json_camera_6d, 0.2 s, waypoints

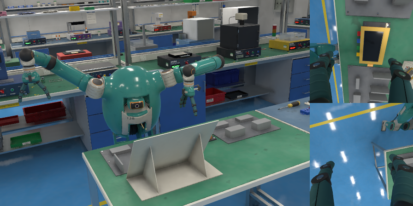R -653 -28 1708, 6 95 31, 96 -14 24, 126, tips 0 -75 146, 12 74 147, -12 74 147. L 199 36 1852, 4 93 36, 43 31 -85, 126, tips 0 75 146, 12 -74 147, -12 -74 147. Base. Camera 824, -5 -94 -33
{"right": {"position": [-0.653, -0.028, 1.708], "rotation": [-0.268, -0.289, 0.919, 0.962, -0.137, 0.238], "gripper": 0.126, "thumb": [0.000, -0.075, 0.146], "index": [0.012, 0.074, 0.147], "middle": [-0.012, 0.074, 0.147]}, "left": {"position": [0.199, 0.036, 1.852], "rotation": [0.902, -0.188, 0.389, 0.431, 0.313, -0.847], "gripper": 0.126, "thumb": [0.000, 0.075, 0.146], "index": [0.012, -0.074, 0.147], "middle": [-0.012, -0.074, 0.147]}, "base": [0.000, 0.000, 0.000]}

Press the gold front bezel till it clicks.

{"done": true}
